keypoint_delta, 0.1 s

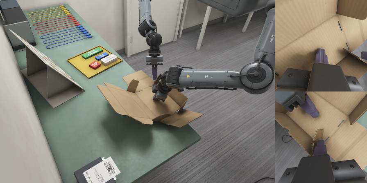R 122 742 873, 7 87 -49, -99 13 10, 0. L 123 784 748, -20 92 32, 15 -30 94, 0. Base. Camera 1622, 2 70 71, 100 -3 0

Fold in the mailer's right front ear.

R518495477499500499499500499 L501508500501499502499501493 B500500500
